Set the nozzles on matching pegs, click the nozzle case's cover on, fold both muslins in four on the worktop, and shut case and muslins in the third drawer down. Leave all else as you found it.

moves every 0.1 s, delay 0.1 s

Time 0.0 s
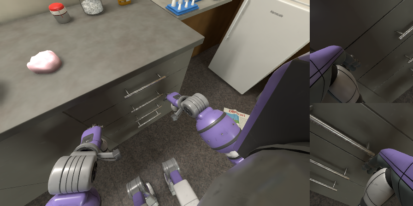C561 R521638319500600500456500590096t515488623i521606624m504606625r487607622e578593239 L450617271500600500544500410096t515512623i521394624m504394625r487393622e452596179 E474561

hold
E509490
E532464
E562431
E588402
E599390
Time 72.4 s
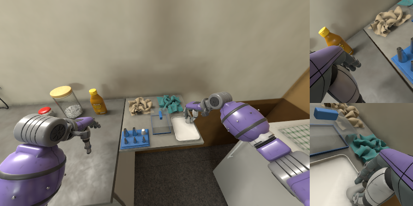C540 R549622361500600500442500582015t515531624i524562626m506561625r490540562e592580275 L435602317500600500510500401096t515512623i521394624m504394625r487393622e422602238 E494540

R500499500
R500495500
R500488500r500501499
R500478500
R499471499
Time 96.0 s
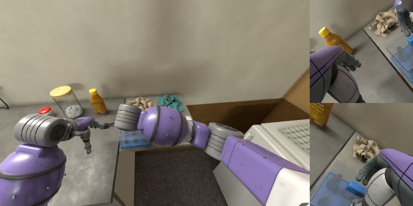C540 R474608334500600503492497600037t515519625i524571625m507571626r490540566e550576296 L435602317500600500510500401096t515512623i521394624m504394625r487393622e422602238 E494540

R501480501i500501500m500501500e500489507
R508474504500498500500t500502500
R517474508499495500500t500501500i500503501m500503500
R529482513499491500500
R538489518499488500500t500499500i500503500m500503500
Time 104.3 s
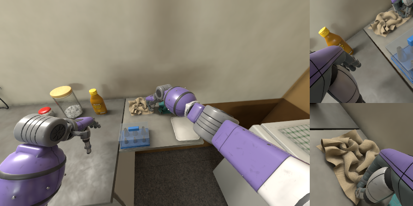C540 R493627385500600500441500580000t515541623i516555624m506544574r490540566e543564303 L435602317500600500510500401096t515512623i521394624m504394625r487393622e422602238 E494540

Rt502516493i503483493m500500497r500500497
R500501500t503520491i504480491m500500497
Rt504527486i505474485m500500497r500500497
Ri506473484m500500497r500500497
Rt505528485m500500497
Rm500500497r500500497
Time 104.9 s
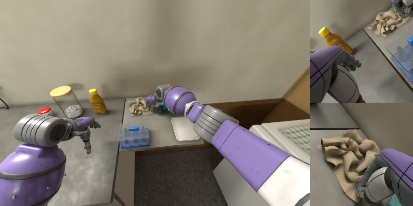C540 R493628385500600500441500580000t514544622i517552624m507544569r490540561e543564303 L435602317500600500510500401096t515512623i521394624m504394625r487393622e422602238 E494540

Rm500500497
Ri506473484m500500497r500501497
Rm500500497
R501497499m500500497r500501498
R502494498m500501498r500501499
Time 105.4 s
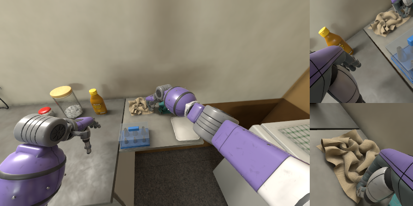C540 R493627385500600500441500580000t514544622i517552624m507544565r490541557e543564303 L435602317500600500510500401096t515512623i521394624m504394625r487393622e422602238 E494540

R502492497m500501498r500501499
R502492497m500501499r500501499
Rt502500502i500501502m500499511r500498510
Rr500498510
R500500500t501499502i500499501
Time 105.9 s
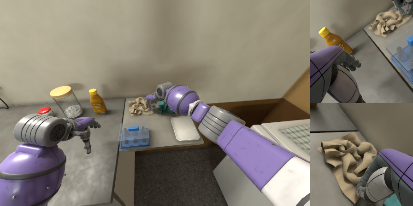C540 R494624384500600500441500580000t514543624i517554625m507544568r490540561e547565303 L435602317500600500510500401096t515512623i521394624m504394625r487393622e422602238 E494540

Rt501507498i501491497
Rt501506498i501493498m500500498r500501498
R499501501t501500499i500499499
Rt501490500i499508500m499500500r500500499
R498501502t501484500i499514500m499500502r500499502
R499501502t501485500i499514500m500500502
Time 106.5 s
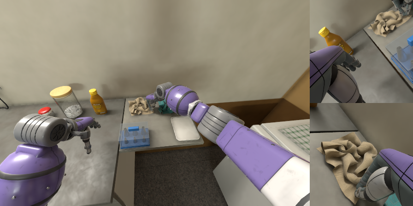C540 R494624384500600500441500580000t515540624i516554625m506544572r490541564e547565303 L435602317500600500510500401096t515512623i521394624m504394625r487393622e422602238 E494540

R498501502t500491500
R499502502
R499502502
R499502502
R498501502
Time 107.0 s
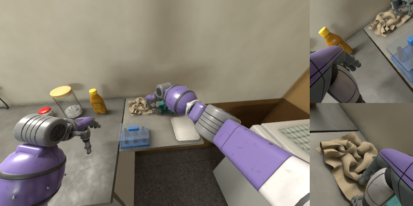C540 R493625385500600500441500580015t515526624i515568625m506544574r490540566e544564303 L435602317500600500510500401096t515512623i521394624m504394625r487393622e422602238 E494540

R498502501
R499504501
R500506500
R500506500
R500505500
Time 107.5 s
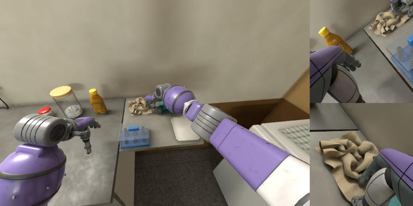C540 R493627386500600500441500580016t515526624i515568625m506544574r490540566e541563303 L435602317500600500510500401096t515512623i521394624m504394625r487393622e422602238 E494540

R500505500
R501506500
hold
R501506499i499501500
hold
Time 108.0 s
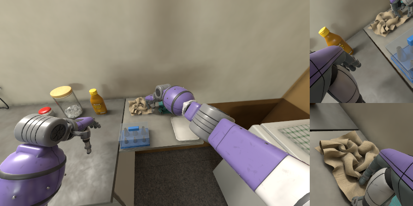C540 R492627386500600500441500580016t515525624i515568625m506544574r490540566e540563303 L435602317500600500510500401096t515512623i521394624m504394625r487393622e422602238 E494540

hold
hold
Rt501509498i501492498m500500499r500501499
Rt502518495i503484495m500500497r500500497
Rt503526492i504477492
Rt503524491i503480492m500500497r500500497
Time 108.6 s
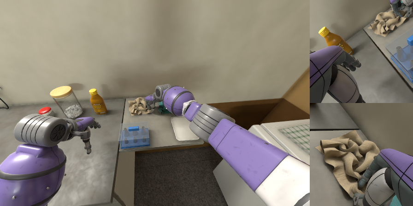C540 R492628386500600500441500580000t516539620i517554621m507544572r490540564e540564303 L435602317500600500510500401096t515512623i521394624m504394625r487393622e422602238 E494540

Rt502517493i502485494m500500497r500500497
R501503500t502517493m500500497r500500497
Rt502516494m500500497r500500497
Rt502513496i502489496m500500497r500501497
Rt501509498i501492498m500500497
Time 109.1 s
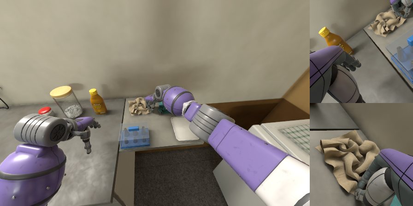C540 R492628386500600500441500580000t515540621i517554622m507544568r490540560e540563303 L435602317500600500510500401096t515512623i521394624m504394625r487393622e422602238 E494540

Rt501506499i501495499m500500497r500501498
Rm500500497r500501498
Rt501505499i501496499
Rt500503500i500498500m500501498r500501499
Rt500502500i500499500r500501499
Rt500501500i499500500m500501500r500501500
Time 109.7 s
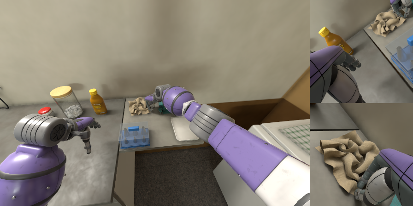C540 R492628386500600500441500580000t515540623i517555623m507545563r490542556e540563303 L435602317500600500510500401096t515512623i521394624m504394625r487393622e422602238 E494540

Rt500499500i500501500m500500502r500500501
Rt500498501i500501501m500499503r500499503
Rt500499501m500499504r500499503
Rt500504499i500495499
Rt501512496i502489496m500500501
Rt502517493i503484493m500500498r500500499
Rt502520491i503481491r500501498
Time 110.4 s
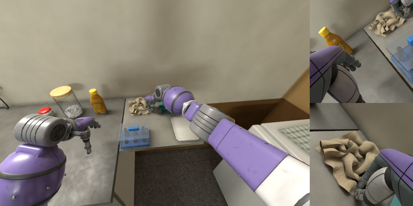C540 R492628386500600500441500580000t516540623i517554624m507544567r490542559e540563303 L435602317500600500510500401096t515512623i521394624m504394625r487393622e422602238 E494540

Rt503527487i504474486m500500497
Rt503528486i503474485m500501498r500501498
Ri503473485
Rt504528485
hold
Rt505529485i506472484r500500499
Rm500500499
hold
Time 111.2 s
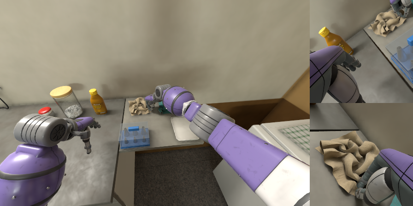C540 R492628386500600500440500580000t514541622i517553624m507545563r490543556e540563303 L435602317500600500510500401096t515512623i521394624m504394625r487393622e422602238 E494540

hold
R502502499
R503498499
R503495499
R502492498
R502490496
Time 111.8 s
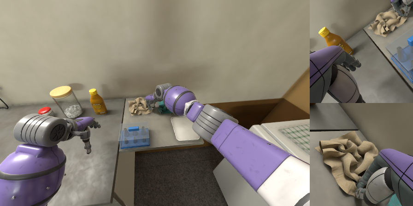C540 R493625385500600500441500580000t514541623i517553624m507545562r490543556e543564303 L435602317500600500510500401096t515512623i521394624m504394625r487393622e422602238 E494540

R503491496e515498501
R502494498
hold
hold
hold
hold
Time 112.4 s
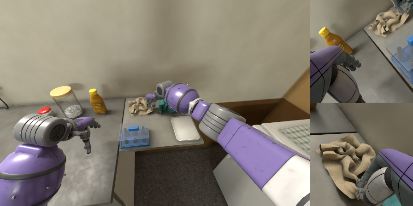C540 R494623385500600500441500580000t514541623i517553624m507545562r490543556e547563303 L435602317500600500510500401096t515512623i521394624m504394625r487393622e422602238 E494540

Lm500501500
Li498500500m500515500r500508501
Li496500500m500547485r500538496
Li495500500m501555465r502563471
Lm502542453r502554450
Li498500500m502518464r503528454
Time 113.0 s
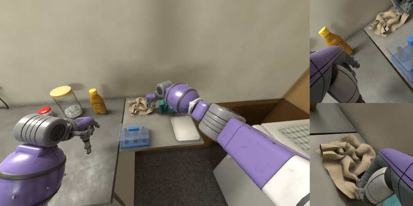C540 R494623385500600500441500580000t514541623i517553624m507545562r490543556e547563303 L435602317500600500510500401077t515512623i517395624m505446601r488446606e422602238 E494540

Lr501505472
Lr500500491
Lr500499495
R501498498500501500500 L501499502t500499500i500501500m500500499
R504495494500502500500 L503497506500502500500t500487503i500513503m500500498r500500497
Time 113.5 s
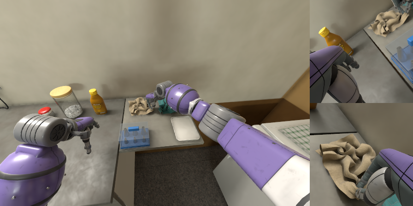C540 R494623384500600500441500580000t514541623i517553624m507545562r490543556e547563303 L435602317500600500510500401072t515512623i516395624m506456575r490460567e422602238 E494540

R507492490500503500500 L505494510500503500500t500498500i500501500m500500499r500500499
R509488487500504500500 L506492514500504500500t500496501i500503501
R511486485500505500500 L507491517500505500500t500494500i500504500m500500501r500500501
R512486484500505500500 L508490518500505500500t500489500i500511500
R513489484499505500500 L508492517500504500500t500489500i500512500
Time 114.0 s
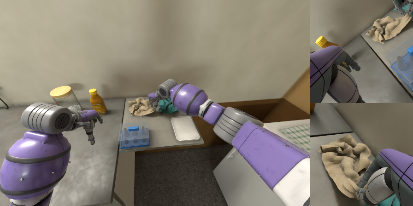C540 R498617378500600501447500585000t514541623i517553624m507545562r490543556e559565302 L438598324500600500503500400057t515502625i516404626m506456574r490460566e423600245 E494540

R514491484499506500500 L508494517500504500500t500490500i500510500
R516494484500507500500 L508497517500504500500i500507500m500500499
R517496484500508500500 L508500518t501475497i501525497m500500497r500500498
R518497484499508500500 L508502518500502500500t500498500i500502500m500501500r501500500
R518498484499508500500 L508504518t500499500i500499500m500500501r500500501
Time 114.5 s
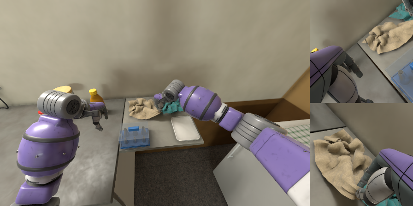C540 R506613370500600501458500591000t514541623i517553624m507545562r490543556e572567297 L443596333500600500497500400024t515481624i516427625m506456573r490460565e424597255 E494540

R519497484500508500500 L508504518501502500500t499505501i499494501r500500501
R518498483500508500500 L509505519501502500500
R515498486499506500500 L509505518t500497500i500504500
R512499490499505500500 L509505518500501500500t501489499i501510499m500500499r500500499
R507499494 L508504519500502500500t500496500i500502500m499500500r500500499
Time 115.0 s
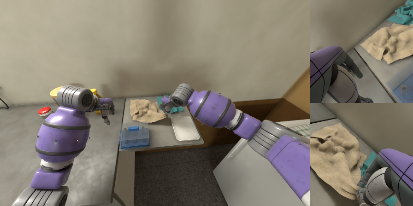C540 R516611361500600500470500595000t514541623i517553624m507545562r490543556e582569292 L447599343500600500494500400028t515483625i515424626m506456574r490460566e428595261 E494540

R502500498500501500500 L508504519501502500500t500492499i500507499m500500499
R501500500 L509505519501502500500t501484496i501515496m500500497r500500497
L509505518500502500500t500497500i500503500m501500500r500500501
L508504518t501489498i501510498m500500499r500500499
L508504518501502500500t499507502i499493502m500500502r500500502
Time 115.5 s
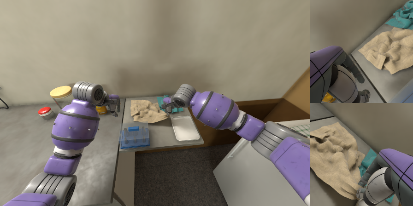C540 R517611360500600500472500596000t514541623i517553624m507545562r490543556e584569291 L452601353500600499490499400009t516470623i516435624m506457572r490460565e431592268 E494540

L508504516t499505501i499496501e501493509
L506503512m500500502
L503501507
hold
hold
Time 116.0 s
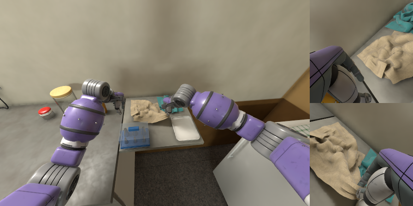C540 R517611360500600500472500596000t514541623i517553624m507545562r490543556e584569291 L455603360500600500489500401015t515474624i515432625m506457574r490460566e433589272 E494540

hold
R501496500
R502491501e503493502
R503486502
R503483501
R504482501 L500501500
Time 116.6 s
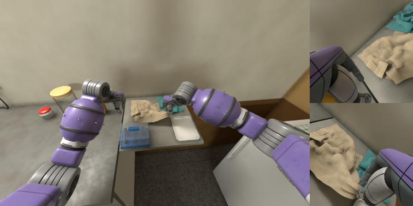C540 R518608361500600500472500596000t514541623i517553624m507545562r490543556e584567291 L455603360500600500489500401016t515475624i515432625m506457574r490460566e433589272 E494540

R504481502
R504481502
R504481502
R504482502
R504483502
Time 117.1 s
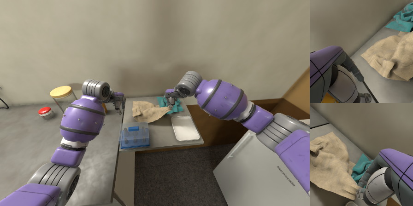C540 R520598362500600500472500596000t514541623i517553624m507545562r490543556e586562293 L455603360500600500489500401016t515475624i515432625m506457574r490460566e433589272 E494540

R503486501
R502490501
R501495500
hold
hold
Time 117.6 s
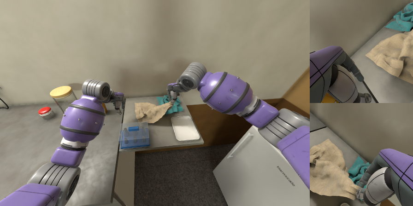C540 R521592362500600500472500596000t514541623i517553624m507545562r490543556e587560294 L455603360500600500489500401016t515475624i515432625m506457574r490460566e433589272 E494540

hold
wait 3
R501500505500499500500
R504499511
R506499517500498500500
R508499520500498500500
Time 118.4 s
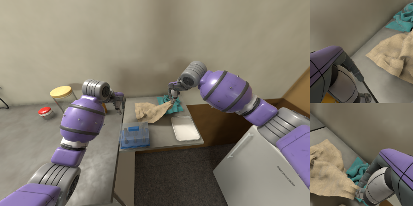C540 R523591366500600500470500595000t514541623i517553624m507545562r490543556e586559295 L455603360500600500489500401016t515475624i515432625m506457574r490460566e433589272 E494540

R509499522500498500500
R509498522500497500500
R508498522501497500500
R508499522501498500500
R508499521500498500500
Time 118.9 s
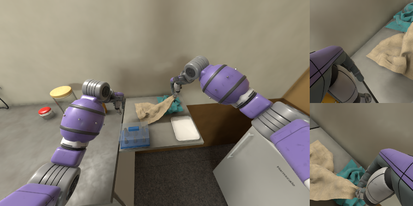C540 R527591377500600500466500594000t514541623i517553624m507545562r490543556e583557297 L455603360500600500489500401016t515475624i515432625m506457574r490460566e433589272 E494540

R508498520500497500500
R507499516
R504500511501499500500
R503499506
R501500502
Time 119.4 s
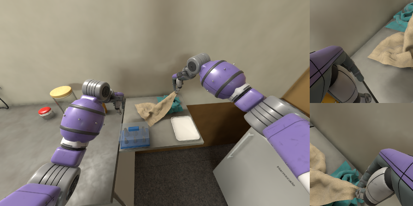C540 R530590386500600500463500593000t514541623i517553624m507545562r490543556e578555300 L455603360500600500489500401016t515475624i515432625m506457574r490460566e433589272 E494540

hold
hold
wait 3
L509500500500498500500e500498503
L520500500500494500500e502496505
L531500501500490500500e505495508
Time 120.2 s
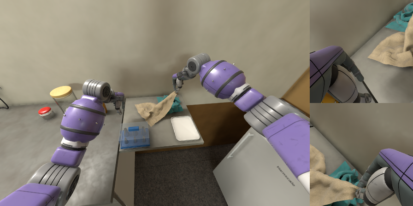C540 R530590386500600500463500593000t514541623i517553624m507545562r490543556e578555300 L456603360500600500490500401016t515475624i515432625m506457574r490460566e433588272 E494540

Re501496501 L538499501500488500500e509492512
L541501500499488500500e513491514
L542499500500488500500e515488515
L541501499500487500500e517487516
L540502500500488499500e523489514
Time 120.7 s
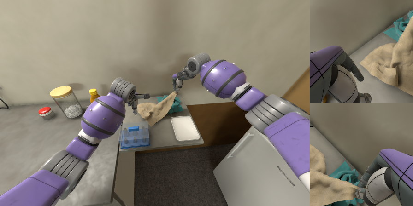C540 R530590386500600500463500593000t514541623i517553624m507545562r490543556e578554301 L475603360499600500511500401016t515475624i515432625m506457574r490460566e438584278 E494540

L531512500500491499500e524497506
L524521499500493500500e521503499
L515530498e513508494
L510535498
L506531498
